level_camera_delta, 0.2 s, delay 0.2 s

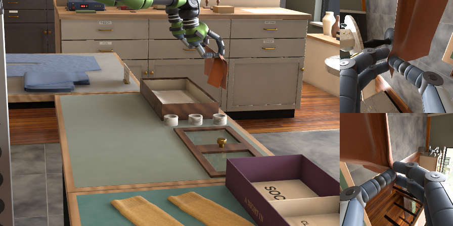R 190 337 2062, 76 62 17, 61 -78 14, 0, tips 0 -9 143, 12 3 145, -12 3 145. L 139 340 2271, 76 62 17, -61 78 -13, 0, tips 0 -2 142, 12 -17 145, -12 -16 145. Base. Camera 545, 1 27 96, 100 -2 0

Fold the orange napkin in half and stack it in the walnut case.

R500501500500500500500t500509496i500493496m500493497 L500500500t500493495i500508498m500506498 B500500500
